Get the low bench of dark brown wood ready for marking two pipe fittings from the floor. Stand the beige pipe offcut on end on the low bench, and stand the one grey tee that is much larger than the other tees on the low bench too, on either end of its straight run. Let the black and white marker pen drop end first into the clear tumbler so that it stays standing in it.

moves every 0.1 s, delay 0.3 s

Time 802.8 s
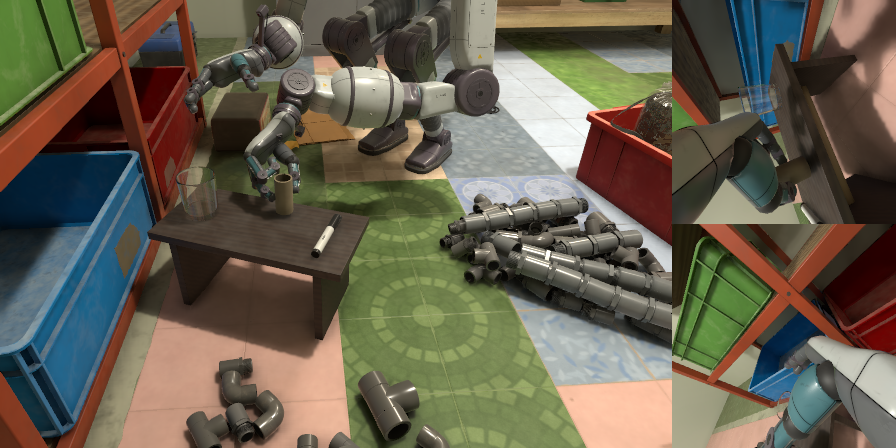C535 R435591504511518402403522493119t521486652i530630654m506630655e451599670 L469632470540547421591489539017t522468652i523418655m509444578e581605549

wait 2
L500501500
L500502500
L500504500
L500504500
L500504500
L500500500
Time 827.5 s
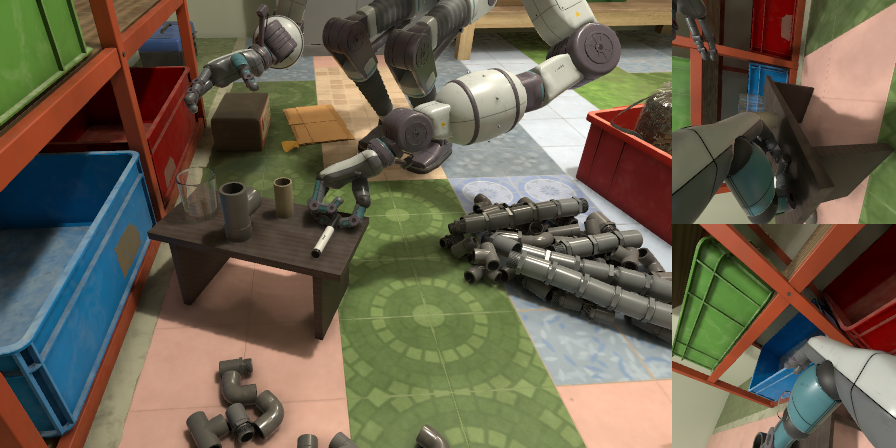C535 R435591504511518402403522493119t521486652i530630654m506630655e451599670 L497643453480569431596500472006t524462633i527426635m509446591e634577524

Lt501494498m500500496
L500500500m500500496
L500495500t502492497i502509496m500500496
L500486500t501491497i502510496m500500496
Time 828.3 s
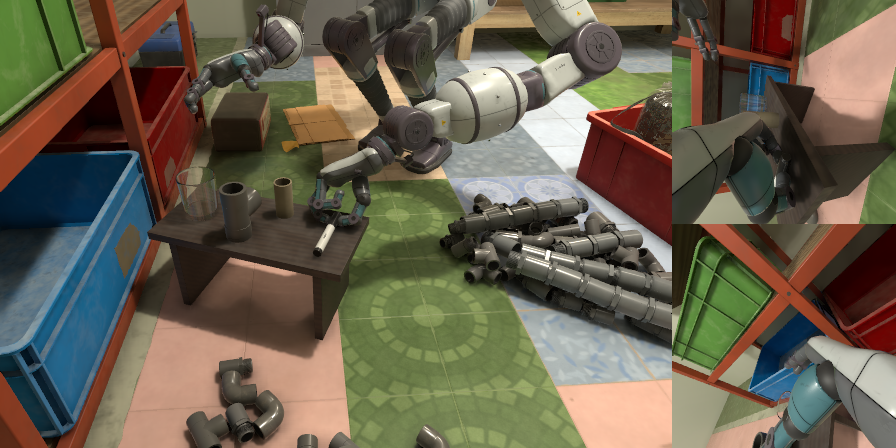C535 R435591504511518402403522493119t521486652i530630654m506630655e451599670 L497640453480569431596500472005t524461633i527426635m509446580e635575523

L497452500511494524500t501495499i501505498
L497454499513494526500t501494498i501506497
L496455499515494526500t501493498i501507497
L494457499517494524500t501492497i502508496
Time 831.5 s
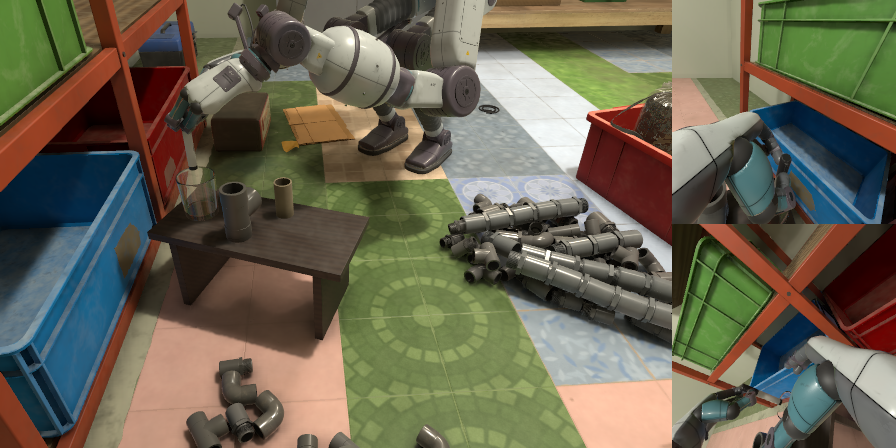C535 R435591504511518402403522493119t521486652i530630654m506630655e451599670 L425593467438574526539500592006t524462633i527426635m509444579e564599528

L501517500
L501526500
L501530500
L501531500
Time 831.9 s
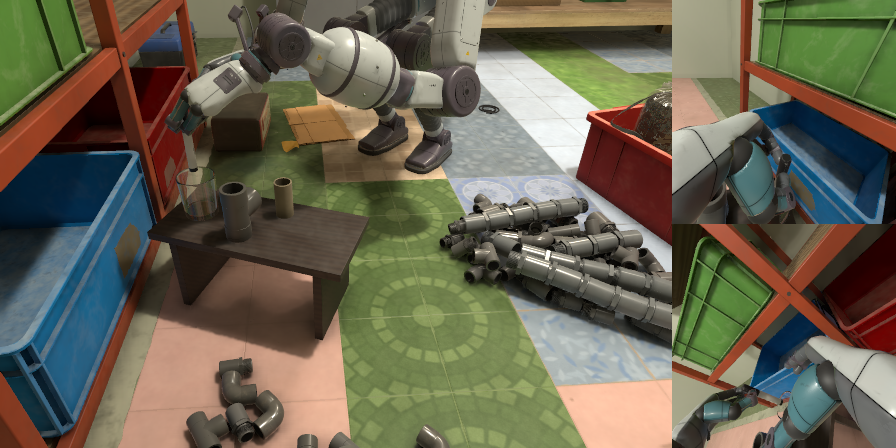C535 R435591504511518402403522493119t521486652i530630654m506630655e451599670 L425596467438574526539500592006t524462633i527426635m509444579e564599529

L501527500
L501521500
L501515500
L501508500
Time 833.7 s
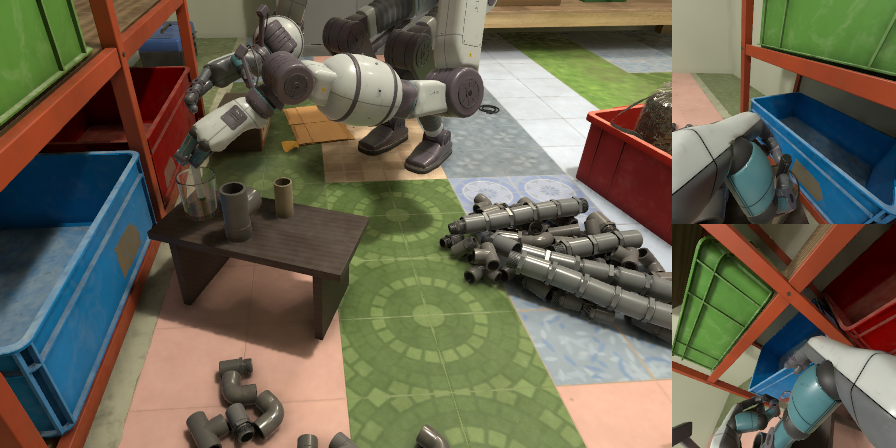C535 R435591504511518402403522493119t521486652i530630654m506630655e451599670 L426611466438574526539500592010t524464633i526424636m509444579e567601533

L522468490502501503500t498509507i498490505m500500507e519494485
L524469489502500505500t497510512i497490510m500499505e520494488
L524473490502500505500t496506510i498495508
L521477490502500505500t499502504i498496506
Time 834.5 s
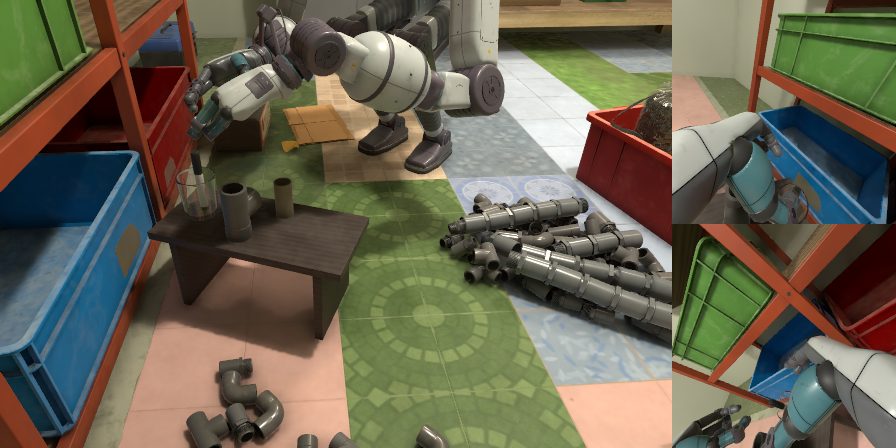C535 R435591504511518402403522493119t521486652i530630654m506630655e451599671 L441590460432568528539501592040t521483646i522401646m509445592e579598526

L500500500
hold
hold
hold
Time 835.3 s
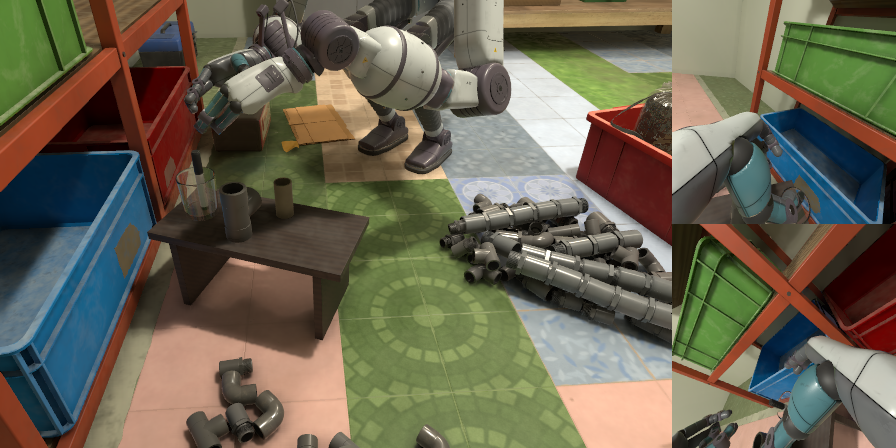C535 R435591504511518402403522493119t521486652i530630654m506630655e451599670 L443587459431567529539500592040t522483645i522400647m509445592e581597526

hold
hold
hold
hold
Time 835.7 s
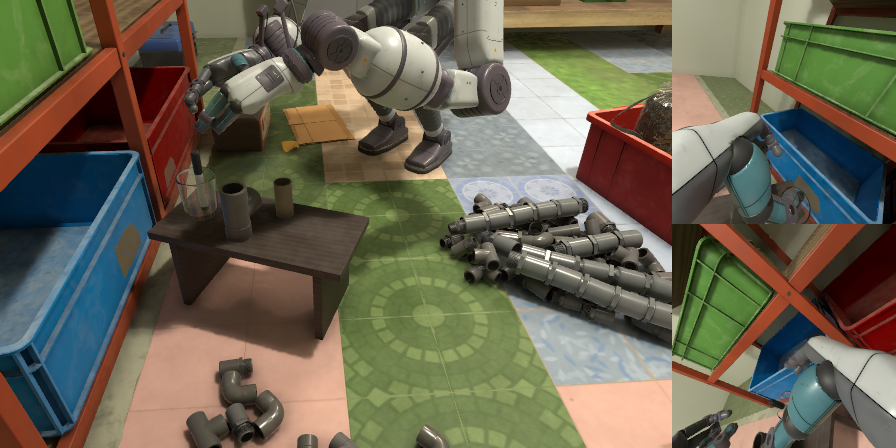C535 R435591504511518402403522493119t521486652i530630654m506630655e451599670 L443587459431567529539500592040t522483645i522400647m509445592e581597526

hold
hold
hold
hold
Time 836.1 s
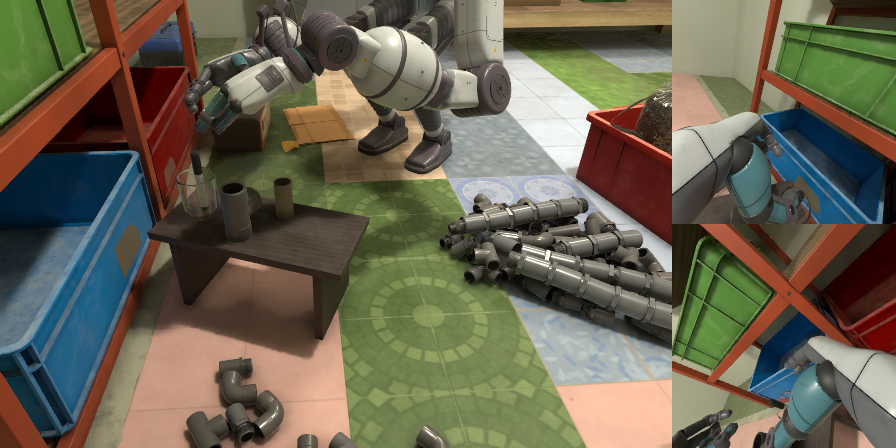C535 R435591504511518402403522493119t521486652i530630654m506630655e451599670 L443587459431567529539500592040t522483645i522400647m509445592e581597526

hold
hold
hold
hold
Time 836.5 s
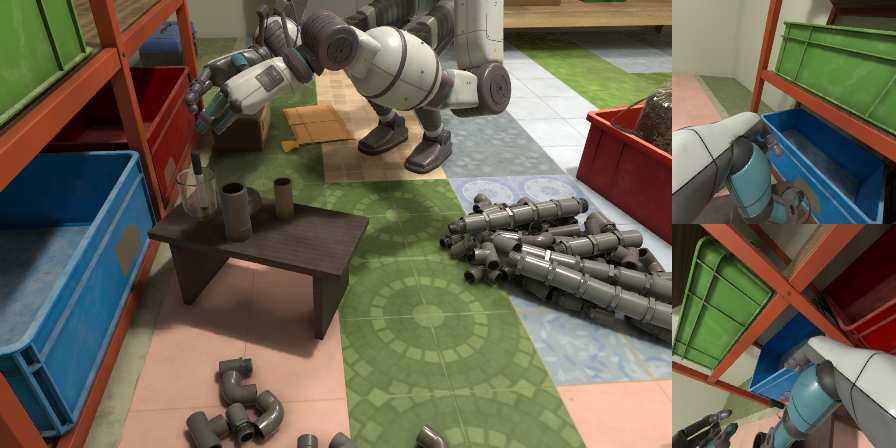C535 R435591504511518402403522493119t521486652i530630654m506630655e451599670 L443587459431567529539500592040t522483645i522400647m509445592e581597526

hold
hold
hold
hold
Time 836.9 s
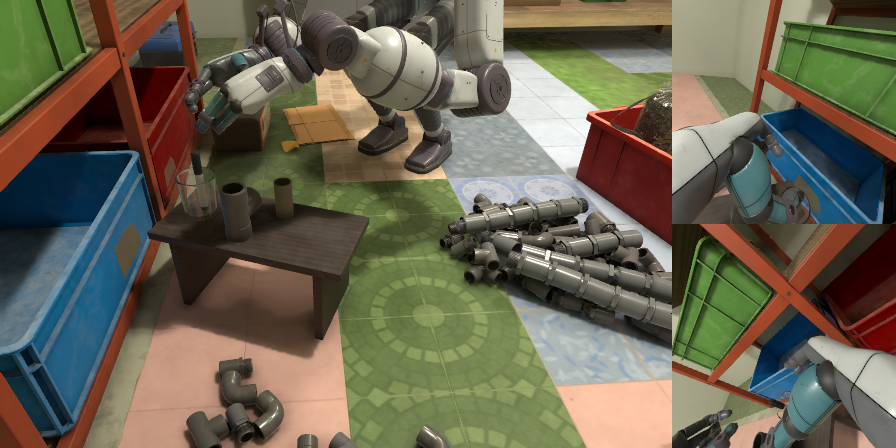C535 R435591504511518402403522493119t521486652i530630654m506630655e451599670 L443587459431567529539500592040t522483645i522400647m509445592e581597526

done
